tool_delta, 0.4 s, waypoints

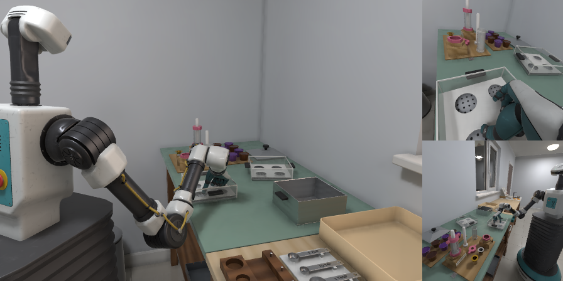R -13 496 1164, -38 90 21, 49 1 87, 32, tips 15 14 125, 15 78 126, 6 44 64, -10 40 57, -21 40 52. Base. Camera 521, 0 25 97, 100 1 0

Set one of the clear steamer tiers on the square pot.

R508503420490500520485t501517498i502484498m500501498r500500500l500501499 B500500500
